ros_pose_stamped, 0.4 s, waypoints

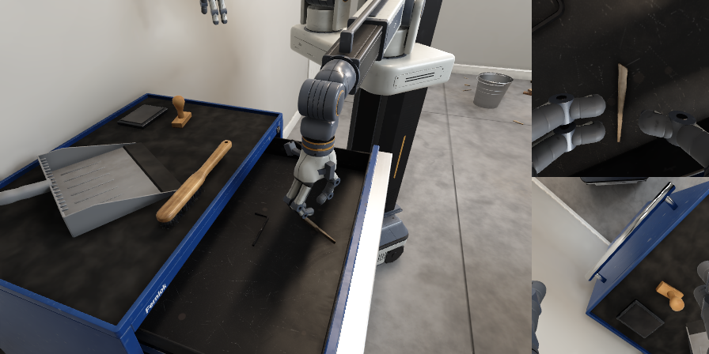R 538 18 351, 0 0 -100, 0 100 0, 126, tips 0 -75 146, 12 74 147, -12 74 147. L 510 549 55, 0 0 -100, -97 -24 0, 25, tips 0 23 129, 12 -19 130, -12 -19 130. Camera 814 1002 534, -32 -74 -59, -91 41 -2
right_pose: {position: {x: 0.5378, y: 0.0182, z: 0.3510}, orientation: {x: 0.000, y: -1.000, z: 0.000, w: 0.000}}
right_gripper: {position: 0.1261}
right_thumb: {thumb_x: 0.0000, thumb_y: -0.0749, thumb_z: 0.1456}
right_index: {index_x: 0.0115, index_y: 0.0736, index_z: 0.1467}
right_middle: {middle_x: -0.0115, middle_y: 0.0736, middle_z: 0.1468}
left_pose: {position: {x: 0.5105, y: 0.5490, z: 0.0545}, orientation: {x: 0.786, y: -0.618, z: -0.001, w: 0.002}}
left_gripper: {position: 0.0250}
left_thumb: {thumb_x: 0.0000, thumb_y: 0.0227, thumb_z: 0.1292}
left_index: {index_x: 0.0115, index_y: -0.0193, index_z: 0.1303}
left_middle: {middle_x: -0.0115, middle_y: -0.0193, middle_z: 0.1303}

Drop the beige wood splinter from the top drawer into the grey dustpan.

right_pose: {position: {x: 0.5377, y: 0.0181, z: 0.3511}, orientation: {x: 0.000, y: -1.000, z: 0.000, w: 0.000}}
left_pose: {position: {x: 0.5067, y: 0.5556, z: -0.0009}, orientation: {x: 0.786, y: -0.618, z: -0.001, w: 0.002}}
left_gripper: {position: 0.0241}
left_thumb: {thumb_x: 0.0000, thumb_y: 0.0212, thumb_z: 0.1292}
left_index: {index_x: 0.0115, index_y: -0.0201, index_z: 0.1303}
left_middle: {middle_x: -0.0115, middle_y: -0.0201, middle_z: 0.1303}
